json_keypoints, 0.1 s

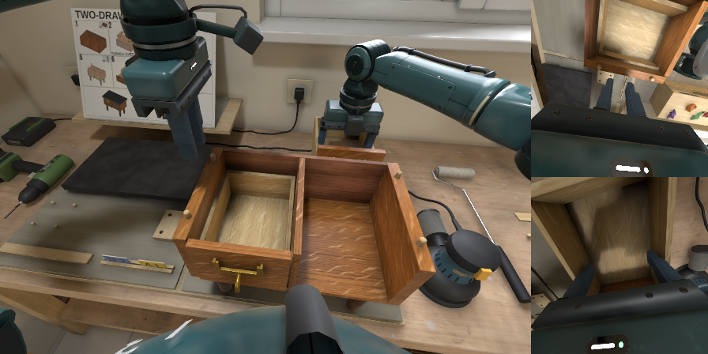R 592 -107 165, 0 0 -100, 1 -100 0, 92. L 369 149 331, 0 0 -100, -100 0 0, 22. Base. Head 8 45. Camera 110 11 541, 70 10 -71, 14 -99 0
{"right": {"points": [592.1, -106.7, 284.8, 591.1, -50.5, 164.9, 592.4, -162.5, 164.7]}, "left": {"points": [369.1, 149.5, 450.7, 348.1, 149.2, 330.6, 390.6, 149.2, 330.7]}, "base": [0.0, 0.0, 0.000], "head": [0.138, 0.787]}

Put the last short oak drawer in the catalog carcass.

{"right": {"points": [592.0, -106.6, 341.8, 591.1, -41.5, 221.8, 592.4, -171.5, 221.8]}, "left": {"points": [368.6, 149.7, 450.5, 347.6, 149.4, 330.5, 390.1, 149.4, 330.6]}, "head": [0.141, 0.787]}
